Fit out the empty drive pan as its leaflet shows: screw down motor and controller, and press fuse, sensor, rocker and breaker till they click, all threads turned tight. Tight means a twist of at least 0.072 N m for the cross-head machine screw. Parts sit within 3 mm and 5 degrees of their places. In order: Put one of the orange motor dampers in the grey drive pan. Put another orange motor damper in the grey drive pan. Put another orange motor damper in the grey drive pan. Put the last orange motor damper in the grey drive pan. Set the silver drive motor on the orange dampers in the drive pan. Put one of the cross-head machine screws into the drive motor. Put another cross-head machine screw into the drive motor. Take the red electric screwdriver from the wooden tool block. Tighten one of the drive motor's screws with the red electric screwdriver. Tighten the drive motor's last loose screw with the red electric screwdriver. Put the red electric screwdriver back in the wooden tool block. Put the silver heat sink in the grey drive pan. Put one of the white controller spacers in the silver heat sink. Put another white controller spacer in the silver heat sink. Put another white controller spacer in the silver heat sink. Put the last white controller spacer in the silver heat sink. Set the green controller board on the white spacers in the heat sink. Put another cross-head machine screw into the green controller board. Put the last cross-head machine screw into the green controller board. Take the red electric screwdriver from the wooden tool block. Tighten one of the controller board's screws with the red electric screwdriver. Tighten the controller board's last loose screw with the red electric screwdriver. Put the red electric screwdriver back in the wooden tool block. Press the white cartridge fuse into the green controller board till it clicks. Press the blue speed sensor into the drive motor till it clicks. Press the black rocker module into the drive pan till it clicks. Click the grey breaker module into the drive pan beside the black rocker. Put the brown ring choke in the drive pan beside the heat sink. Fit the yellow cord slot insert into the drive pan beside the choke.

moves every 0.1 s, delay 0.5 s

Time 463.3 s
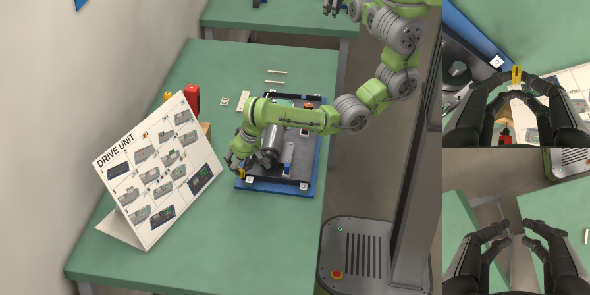C538 R612769836500600500457500410020t518482646i518518647m482517647r482483646e629734766 L510786609478595523419495442007t519511645i518489646m482495645r482504645e594749615

L514497551500499500500
L514497551500498500500
L515497550501496499500
L516497550501495499500
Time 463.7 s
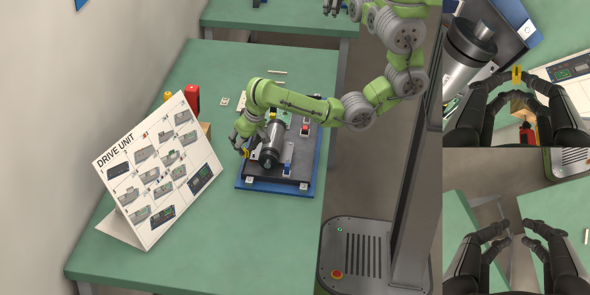C538 R612770836500600500457500410020t518482646i518518647m482517647r482483646e629734766 L513785629478595523418495444007t519511645i518489646m482495645r482504645e600751622

L517497549501495499500e503499510
L519497549501494499500e501499510
L521497549501492499500e500500511
L522498548501491499500e500500513
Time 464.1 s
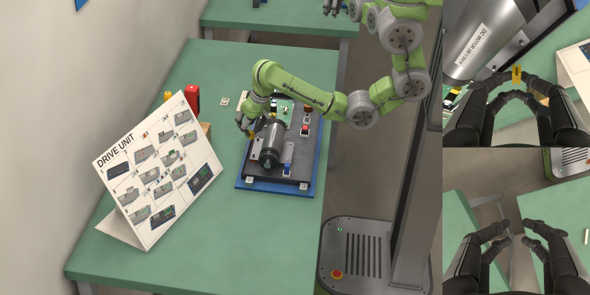C538 R612769836500600500457500410020t518482646i518518647m482517647r482483646e629734766 L520784655478595521420494441007t519511645i518489646m482495645r482504645e604753626

L524498546501490499500
L527500545501489499500
L529501544501488499500
L532503543502486498500
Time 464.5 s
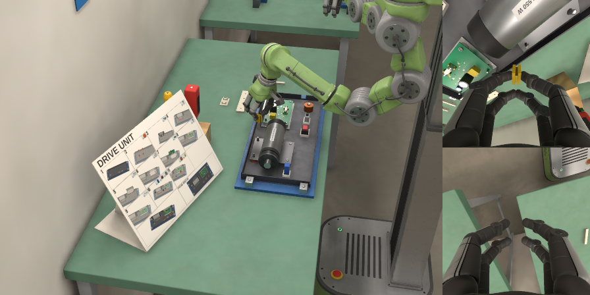C538 R612770836500600500457500410020t518482646i518518647m482517647r482483646e629734766 L528783677477595519426495433007t519511645i518489646m482495645r482504645e605753631

L535505540502485499500
L536507537501484499500
L538510535502484500500
L539513533502484500500
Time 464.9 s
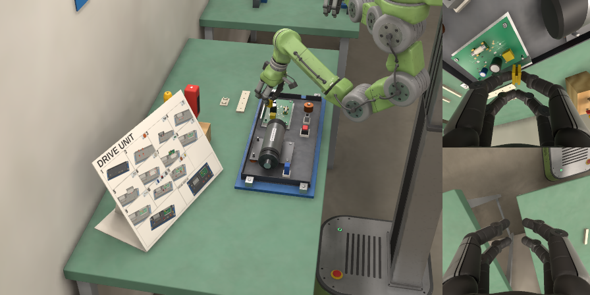C538 R612770836500600500457500410020t518482646i518518647m482517647r482483646e629734766 L539783698475596515438496421007t519511645i518489646m482495645r482504645e605753638

L536514528502484500500i499546465
L530513523502486501500
L522510516502491501500i499546465
L514506509501495500500i499546465
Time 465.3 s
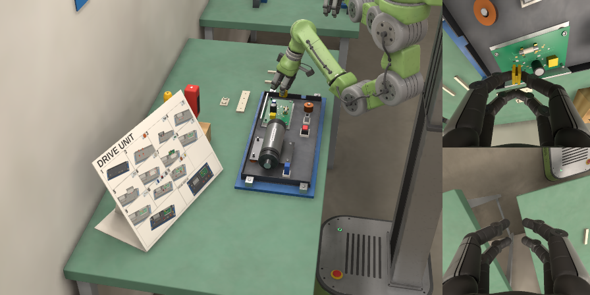C538 R612770836500600500457500410020t518482646i518518647m482517647r482483646e629734766 L552786713473596510456498410007t519511645i518489646m482495645r482504645e607754645

L507503503i499546465
L502500499501499500500i499546465
L500499498501500500500i499546465
Li499546465
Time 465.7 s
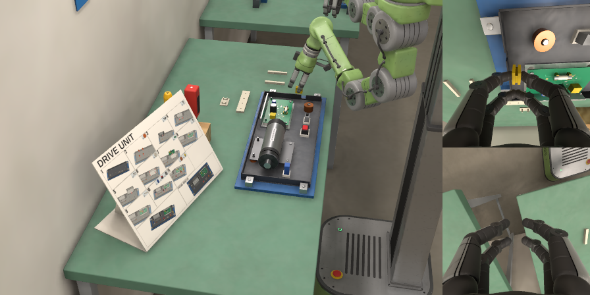C538 R612770836500600500457500410020t518482646i518518647m482517647r482483646e629734766 L566792725470595506477499403007t519511645i518489646m482495645r482504645e610754652

Li499546465
Li499546465
Li499546465
Li499546465
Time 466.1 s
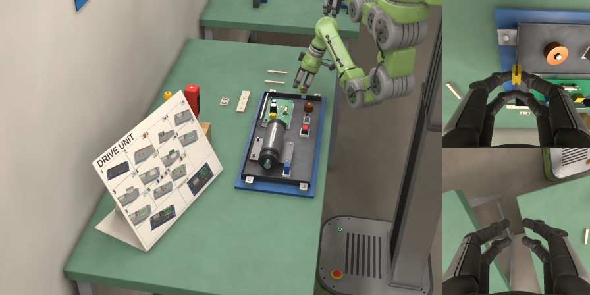C538 R612770836500600500457500410020t518482646i518518647m482517647r482483646e629734766 L569793727469595506481500402007t519511645i518489646m482495645r482504645e611755652

Li499546465
Li499546465
Li498546465
Li498546465
L501500499i498546465
L501502499i498546465
L502504499i498546465
L501504499i498546465
L501504499i498546465
L501505499i498546465
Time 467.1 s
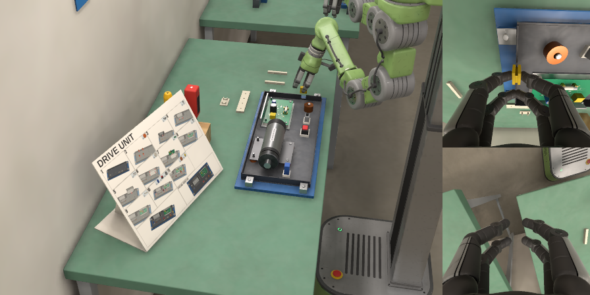C538 R612770836500600500457500410020t518482646i518518647m482517647r482483646e629734766 L569793727470595506480500402007t519511645i518489646m482495645r482504645e611755652

L501505498i498546465
L501506498i498546465
L500499499t500468480i498546466
Li498546466
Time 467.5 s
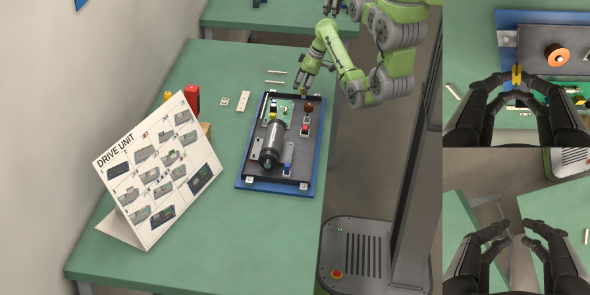C538 R612770836500600500457500410020t518482646i518518647m482517647r482483646e629734766 L569795727470595506480500402007t519511645i518489646m482495645r482504645e611755652

L500500499i498546465
Li498546465
Li498546465
Li498546465
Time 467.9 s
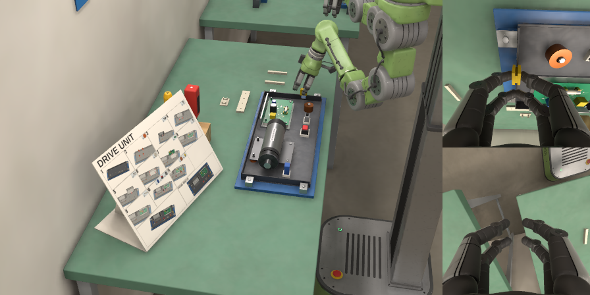C538 R612769836500600500457500410020t518482646i518518647m482517647r482483646e629734766 L569796727470595506480500402007t518511645i518488646m482495645r482504645e611755652

Li498546465
L501501498i498546465
L501503498i498546465
L501505498i498546465
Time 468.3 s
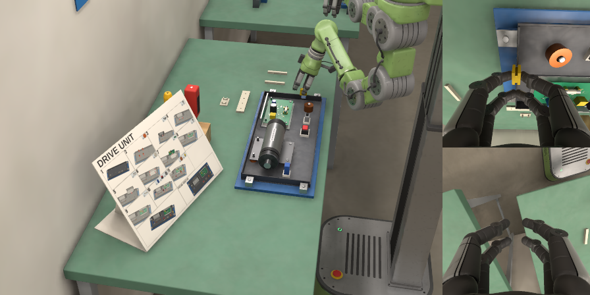C538 R612770836500600500457500410020t518482646i518518647m482517647r482483646e629734766 L569796727470595506480500402007t518511645i518488646m482495645r482504645e611755652

L501507498i498546465
L501499499i498546465
Li498546465
Li498546465
Li498546465
Li498546465
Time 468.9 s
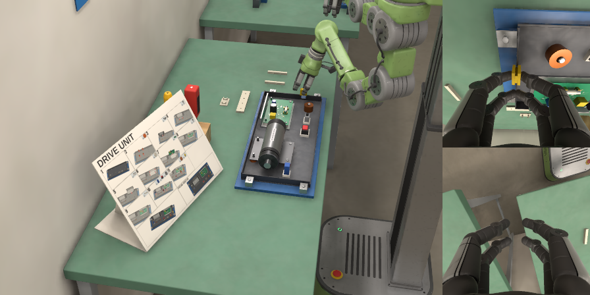C538 R612769836500600500457500410020t518482646i518518647m482517647r482483646e629734766 L569796727469595506480500402006t518511645i518488646m482495645r482504645e611756652

Li498546465
Li498546465
L500497499i498546465
L500496499i498546465
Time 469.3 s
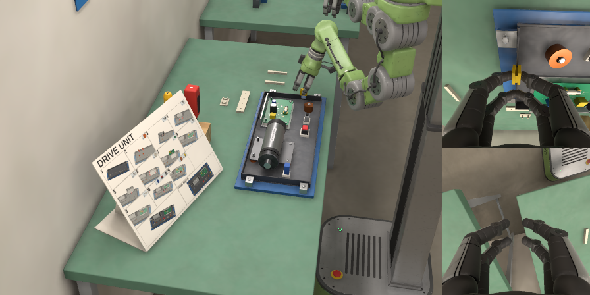C538 R612770836500600500457500410020t518482646i518518647m482517647r482483646e629734766 L569796727470595506480500402007t519511645i518488646m482495645r482504645e611755652

L500498498i498546465
L500501498i498546465
L501503498i498546465
L501504498i498546465
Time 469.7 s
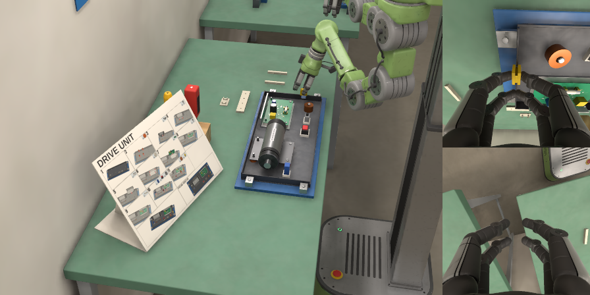C538 R612769836500600500457500410020t518482646i518518647m482517647r482483646e629734766 L569795727470595506480500402007t519511645i518488646m482495645r482504645e611755652

L501505499i497546465
L500507499i497546465
L500499499i497546465
Li497546465
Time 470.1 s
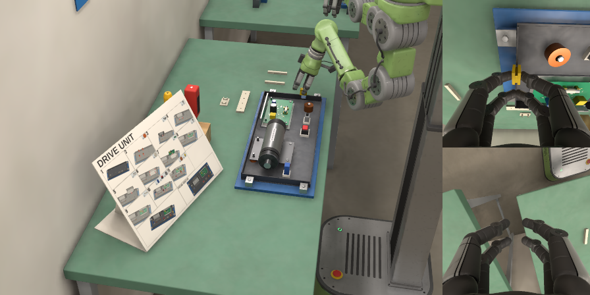C538 R612769836500600500457500410020t518482646i518518647m482517647r482483646e629734766 L569796727470595506480500402007t519511645i518488646m482495645r482504645e611755651

Li497546465
Li497546465
Li497546465
Li497546465
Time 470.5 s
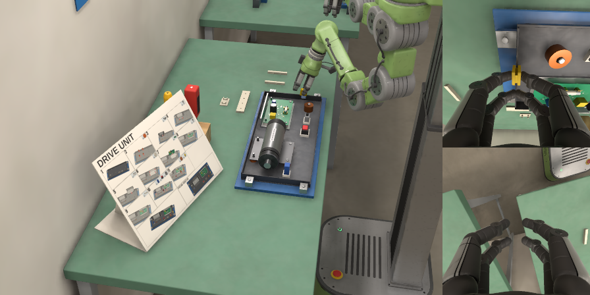C538 R612769836500600500457500410020t518482646i518518647m482517647r482483646e629734766 L569796726470595506480500402007t518511645i518488646m482495645r482504645e611755652

L501499498i497546465
L501497498i497546465
L501496499501500499500i497546465
L501497499i497546465
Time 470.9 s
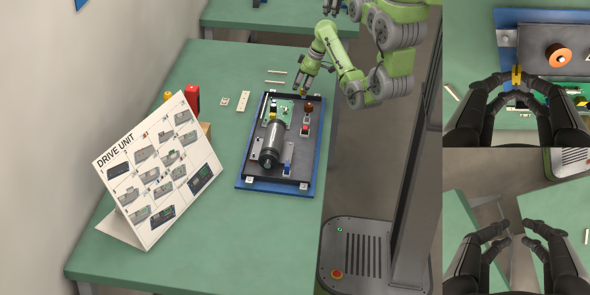C538 R612770836500600500457500410020t518482646i518518647m482517647r482483646e629734766 L569796727470595506480500402007t518511645i518488646m482495645r482504645e611755652

L501499498501500499500i497546465
L501500498501500499500i497546465
L501501499t501468480i497546465
L501503499500500499500i497546465
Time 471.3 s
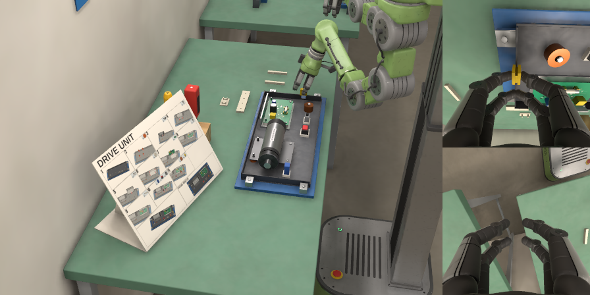C538 R612770836500600500457500410020t518482646i518518647m482517647r482483646e629734766 L569795727470595506480500402007t519511645i518488646m482495645r482504645e611755651

L501505499i497546464
L500505499i497546464
L501507498t499468480i497546464
L501499499i497546465
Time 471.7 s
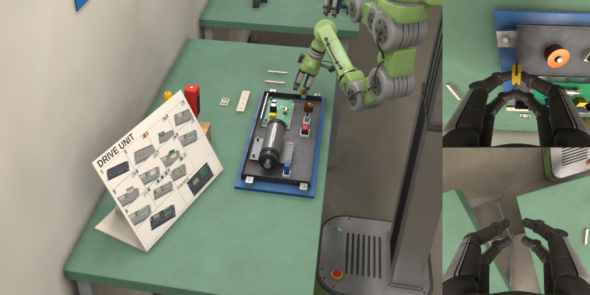C538 R612769836500600500457500410020t518482646i518518647m482517647r482483646e629734766 L569795726471596507480502402007t519511645i518488646m482495645r482504645e611756651

Li497546465
Li497546464
Li497546464
L501499498i497546465
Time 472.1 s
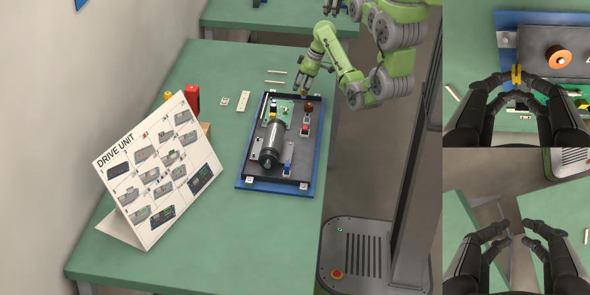C538 R612769836500600500457500410020t518482646i518518647m482517647r482483646e629734766 L569796727472596508480502402006t519511645i518488646m482495645r482504645e610756651

Li497546464
Li497546464
L501501499i497546464
L501503499i497546464
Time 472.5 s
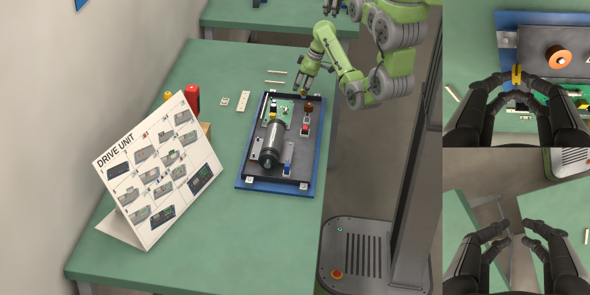C538 R612770836500600500457500410020t518482646i518518647m482517647r482483646e629734766 L569796727472596507480502402007t519511645i518489646m482495645r482504645e610756651

L501504499i497546464
L501504498i497546464
L501504498i497546464
L501504498i497546464
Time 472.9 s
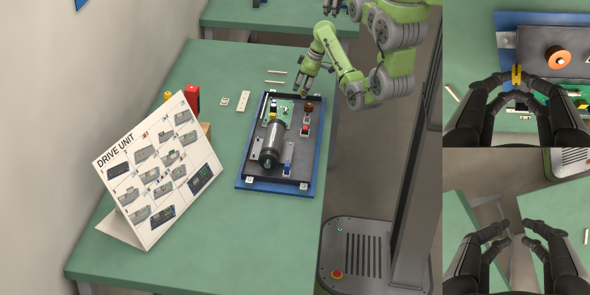C538 R612770836500600500457500410020t518482646i518518647m482517647r482483646e629734766 L569797726472596507480502402007t519511645i518488646m482495645r482504645e610756651

L501504499i497546464
L501504499i497546464
Li497546464
Li497546464
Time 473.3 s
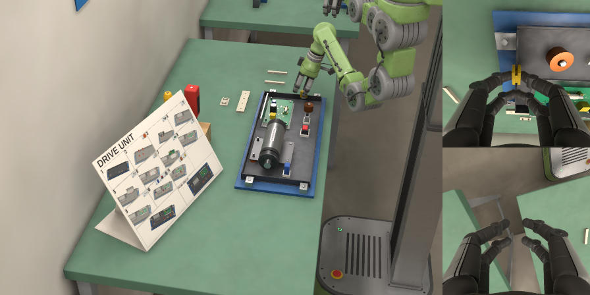C538 R612769836500600500457500410020t518482646i518518647m482517647r482483646e629734766 L569798726472596507480502402007t519511645i518488646m482495645r482504645e611756650

Li497546464
Li497546464
Lt500472484i498541471m500537471r500463471
Lt500488494i499520491m500518490r500482490
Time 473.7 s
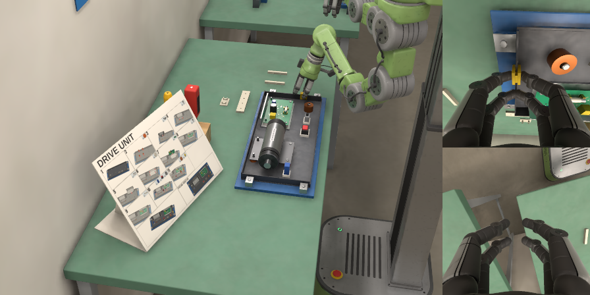C538 R612769836500600500457500410020t518482646i518518647m482517647r482483646e629734766 L569800726472596507480502402007t519511645i518488646m482495645r482504645e611757650

Lt500501500i500500501m500500501r500500501
Lt500501500i500499500m500499500r500501500
L500501498t500501500i500499500m500499500r500501500
Lt500501500i500499499m500499499r500501499
Lt500502499i500498499m500498499r500502499
hold
Lt500501500
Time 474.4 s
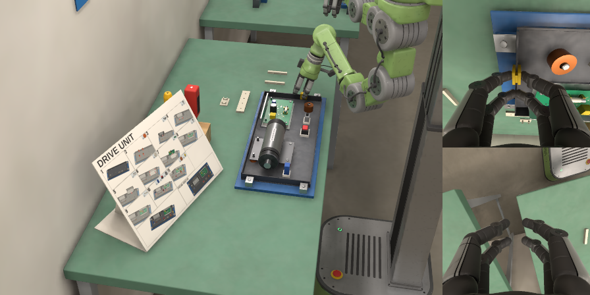C538 R612769836500600500457500410020t518482646i518518647m482517647r482483646e629734766 L569800726472596507480502402010t519513646i518487647m482494646r482506646e611757650

Lt500499500m500497500r500503500
Lt500499501i500500501m500494501r500507501
Lt500500501m500494501r500507501
Lt500501501m500495501
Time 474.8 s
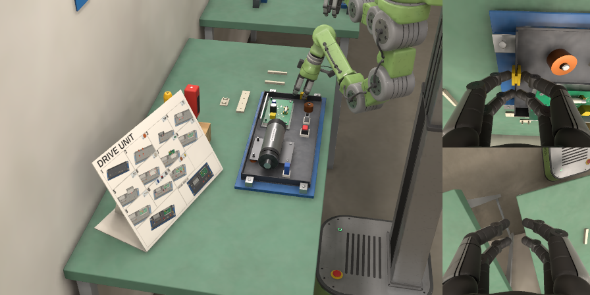C538 R612770836500600500457500410020t518482646i518518647m482517647r482483646e629734766 L569800726472596507480502402014t519515645i518485646m482492645r482508645e611757650

hold
Lt500501501
hold
Li500499500
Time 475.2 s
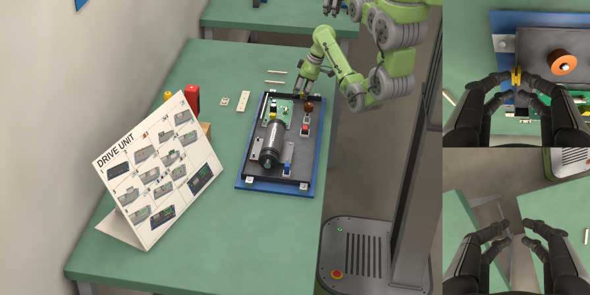C538 R612770836500600500457500410020t518482646i518518647m482517647r482483646e629734766 L569800726472596507480502402015t519515646i518484646m482487646r482514646e611757650

L501499499
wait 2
L501493498
L501485498t500503500i500498500m500497500r500503500
L503475498t500508500i500492500m500491500r500508500
L506467498t500509500i500492500m500491500r500509500
L512464497
L517466496500499500500i500497500
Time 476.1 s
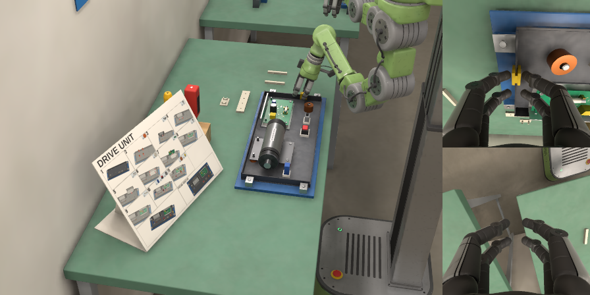C538 R612770836500600500457500410020t518482646i518518647m482517647r482483646e629734766 L569799726472596507480502402017t519516647i518483647m482484646r482516646e611757650

L515474496
L511485497
L506494498
L502498499
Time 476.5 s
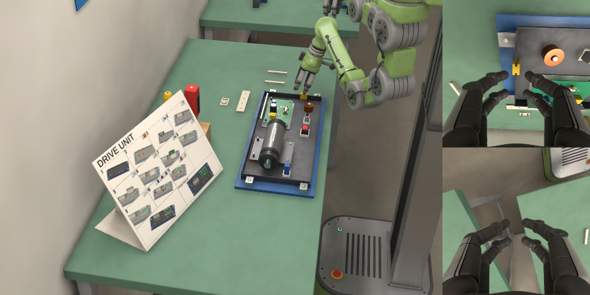C538 R612770836500600500457500410020t518482646i518518647m482517647r482483646e629734766 L571788726472596508480502402032t519524647i518477647m482476646r482523646e611753651

hold
hold
hold
hold
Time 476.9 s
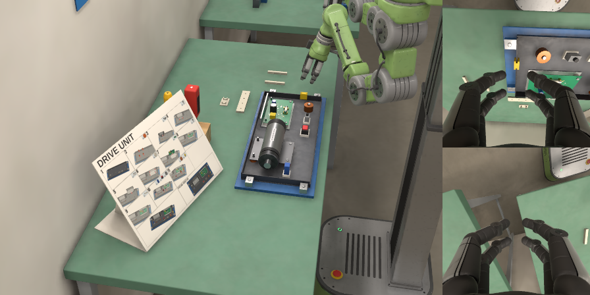C538 R612769836500600500457500410020t518482646i518518647m482517647r482483646e629734766 L576779725472596508481502402035t519526647i518475647m482475646r482525646e612751652

hold
hold
hold
hold
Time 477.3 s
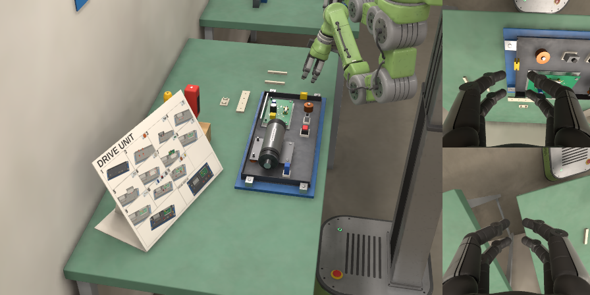C538 R612770836500600500457500410020t518482646i518518647m482517647r482483646e629734766 L576779725472596507481502402035t519526647i518475647m482475646r482525646e612750652

hold
hold
hold
hold
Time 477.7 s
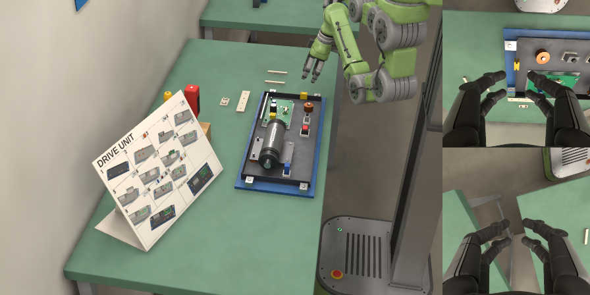C538 R612770836500600500457500410020t518482646i518518647m482517647r482483646e629734766 L576779725472596507481502402035t519526647i518475647m482475646r482525646e612750652

hold
hold
hold
hold
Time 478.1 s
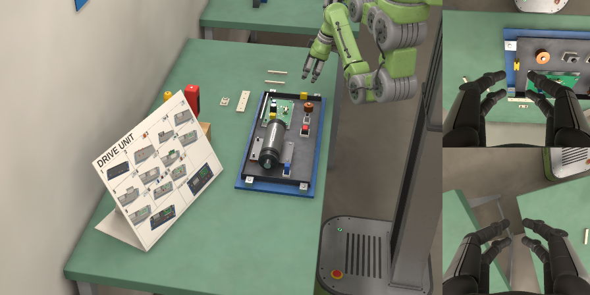C538 R612770836500600500457500410020t518482646i518518647m482517647r482483646e629734766 L576779725472596507481502402035t519526647i518475647m482475646r482525646e612750652

done
